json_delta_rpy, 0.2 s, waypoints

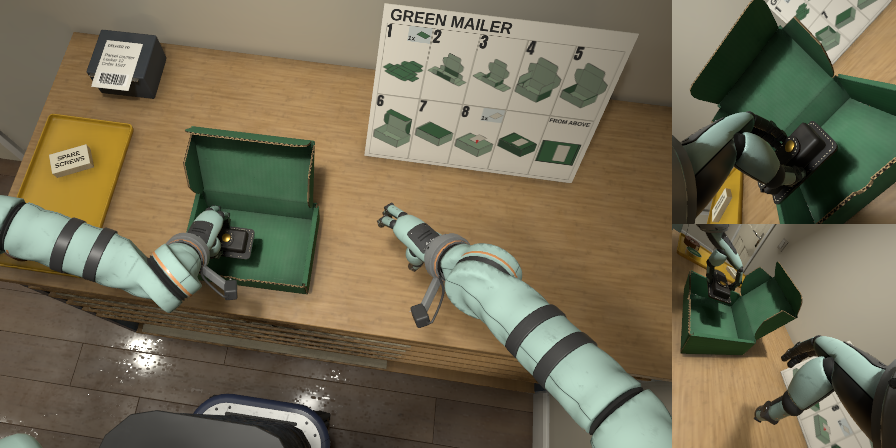R 475 -263 189, 13 12 -98, 75 64 17, 68, tips 12 -1 105, 18 80 105, 4 79 105. L 466 32 114, 11 0 -99, -99 0 -11, 32, tips 13 -16 105, 18 -61 105, 3 -61 106. Base. Camera 214 -200 950, 34 5 -94, 14 -99 0

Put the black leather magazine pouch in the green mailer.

{"right": {"position": {"x": -0.2, "y": 0.6, "z": -0.1}, "thumb": {"thumb_x": 0.1, "thumb_y": 0.5, "thumb_z": -0.4}, "index": {"index_x": 0.0, "index_y": 0.2, "index_z": 0.0}, "middle": {"middle_x": 0.0, "middle_y": 0.1, "middle_z": 0.0}}, "left": {"position": {"x": 3.6, "y": -3.1, "z": -24.6}, "rotation": {"roll": -0.2, "pitch": -0.1, "yaw": -0.1}, "grip": 0.22, "thumb": {"thumb_x": 2.1, "thumb_y": -23.8, "thumb_z": -7.0}, "index": {"index_x": -0.6, "index_y": 14.1, "index_z": -3.7}, "middle": {"middle_x": 0.2, "middle_y": 8.8, "middle_z": -2.4}}}
